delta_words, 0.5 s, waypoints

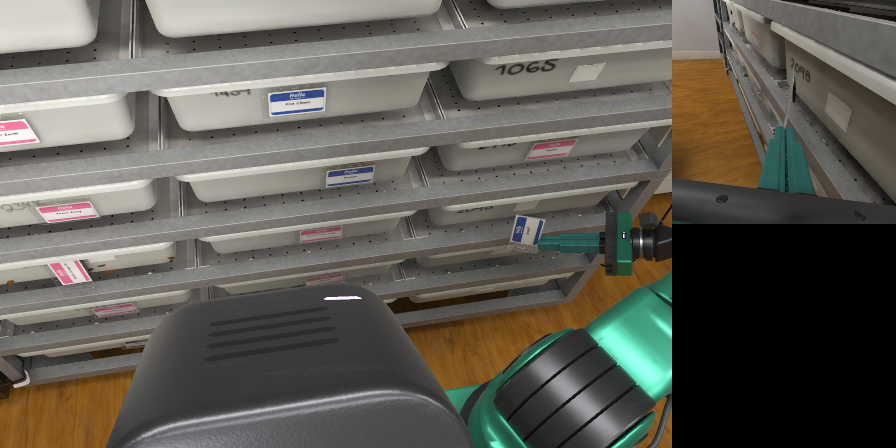R 466 1023 687, -88 40 25, 29 3 96, 1. Camera 1054, 2 81 58, 100 -3 0

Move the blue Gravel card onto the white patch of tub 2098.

R right 36 down 7 away 25 tipaway 3 cw 3 tipleft 3 close 1
